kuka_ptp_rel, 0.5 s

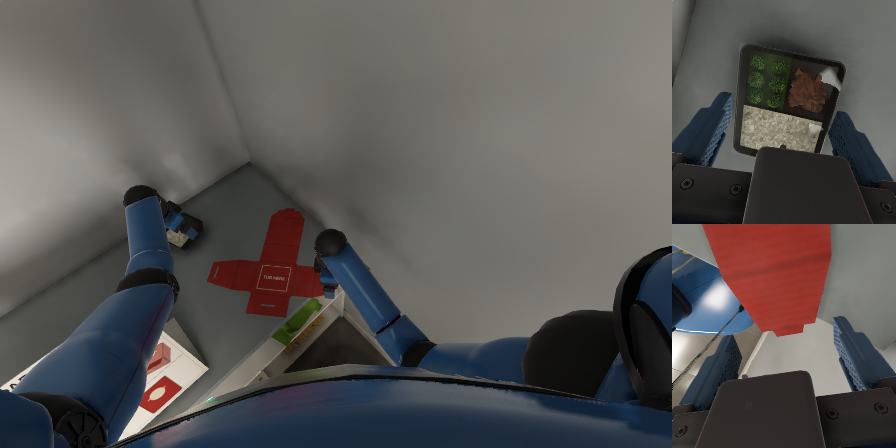R joints -28 3 95 0 -98 -48, 416 -41 896, 0 0 -100, 97 -25 0, 89. L joints 21 38 45 3 -69 -57, 657 429 912, 24 5 -97, -56 -81 -18, 94. Torso joints 805. Base. Camera 99 -9 1717, 53 -7 -85, -14 -99 0

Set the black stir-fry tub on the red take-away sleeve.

R: PTP_REL {A1 0.00, A2 0.04, A3 -0.06, A4 0.00, A5 0.01, A6 0.00}
L: PTP_REL {A1 0.27, A2 2.04, A3 -5.42, A4 0.14, A5 3.35, A6 -0.45}
